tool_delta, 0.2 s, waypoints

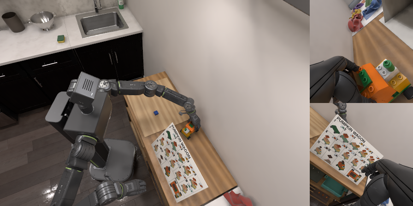R -85 917 109, 0 100 0, 95 0 32, 81, tips 13 -10 103, 18 89 104, 3 90 105, -11 90 102, -24 88 86. L 310 1150 558, 0 100 1, -62 -1 78, 64, tips 14 -3 105, 17 -81 107, 3 -76 105, -10 -76 102, -23 -75 92. Base. Camera 2068, 2 83 55, 100 -2 0

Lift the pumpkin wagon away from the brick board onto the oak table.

R500500500t500500500 L500501501500500500501t500501500i500499500m500497500r500497500l500497499 B500500500
